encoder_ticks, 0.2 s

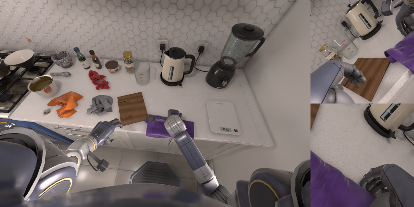R joints 3 -3 -39 106 -26 -76 41, 394 -50 449, -2 0 -100, 100 -10 -2, 66, tips 15 6 124, 21 87 126, 4 88 125, -13 88 121, -28 90 109. L joints -25 -66 28 139 46 -27 -25, 265 214 544, 24 -8 -97, -92 29 -26, 59, tips 15 -10 124, 24 -84 125, 6 -84 125, -10 -40 66, -21 -39 59. Torso joints 725. Base. Head 6 57. Camera 100 8 1095, 54 5 -84, 10 -100 0
2081,2014,1604,3249,1756,1185,2520,66,15,6,124,21,87,126,4,88,125,-13,88,121,-28,90,109,1765,1293,2369,3635,2575,1737,1768,59,15,-10,124,24,-84,125,6,-84,125,-10,-40,66,-21,-39,59,725,0,0,2048,2112,2699

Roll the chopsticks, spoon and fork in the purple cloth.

2081,2014,1605,3249,1756,1185,2519,63,15,9,124,21,86,126,4,86,125,-13,82,121,-28,84,109,1765,1293,2369,3635,2575,1736,1768,59,15,-10,124,24,-83,125,6,-84,125,-10,-40,65,-21,-40,59,725,0,0,2048,2112,2699
